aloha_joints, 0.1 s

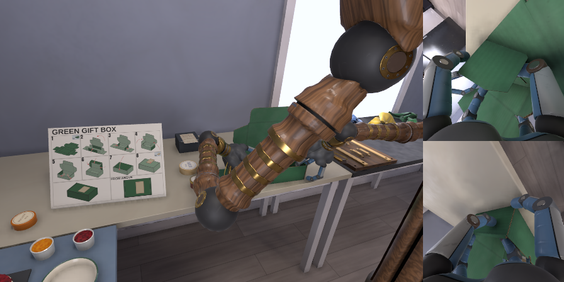R joints 61 52 -126 132 8 -85 -15, 508 -95 56, 53 6 -84, -12 99 0, 3, tips 0 -4 173, 64 0 179, -3 19 178, -78 -5 180. L joints 77 35 -94 96 88 -79 -78, 562 131 51, -5 -82 -57, 4 57 -82, 54, tips 0 44 178, 81 -1 183, 0 -30 179, -100 -3 181. Torso joints 397. Base. Camera -239 662 632, 84 -32 -44, -34 -94 4
[1.340, 0.609, -1.633, 1.680, 1.538, -1.374, -1.363, 0.28, 0.000, 0.044, 0.178, 0.081, -0.001, 0.183, 0.000, -0.030, 0.179, -0.100, -0.003, 0.181, 1.069, 0.901, -2.202, 2.301, 0.139, -1.490, -0.260, 0.02, 0.000, -0.004, 0.173, 0.064, 0.000, 0.179, -0.003, 0.019, 0.178, -0.078, -0.005, 0.180, 0.397, 0.000, 0.000, 0.000]

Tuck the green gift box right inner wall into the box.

[1.338, 0.604, -1.634, 1.669, 1.542, -1.374, -1.377, 0.38, 0.000, 0.064, 0.182, 0.073, -0.003, 0.183, 0.000, -0.030, 0.179, -0.094, -0.004, 0.182, 1.053, 0.900, -2.161, 2.271, 0.234, -1.488, -0.294, 0.00, 0.000, 0.015, 0.160, 0.064, 0.000, 0.179, 0.001, 0.007, 0.172, -0.070, -0.002, 0.181, 0.396, 0.000, 0.000, 0.000]
